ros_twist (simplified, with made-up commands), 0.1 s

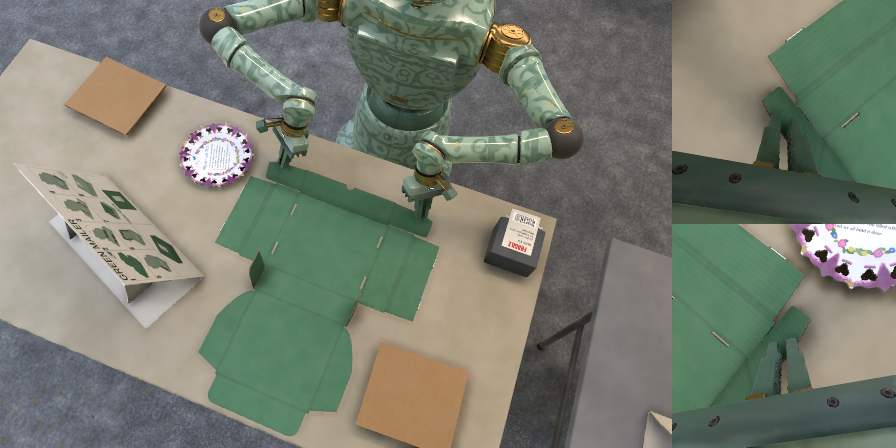R 538 -220 803, 33 -14 -93, -64 -76 -11, 8. L 548 179 802, 34 13 -93, 62 -78 12, 9. Base. Camera 1224 174 2140, -39 -13 -91, -36 93 1

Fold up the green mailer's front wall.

right_twist: {linear: {x: 0.059, y: 0.039, z: 0.010}, angular: {x: 0.00, y: 0.00, z: 0.00}}
right_gripper: {position: 0.009}
left_twist: {linear: {x: 0.052, y: -0.038, z: 0.014}, angular: {x: 0.00, y: 0.00, z: 0.00}}
left_gripper: {position: 0.010}
cmd_vel: {linear: {x: 0.000, y: 0.000}, angular: {z: 0.00}}
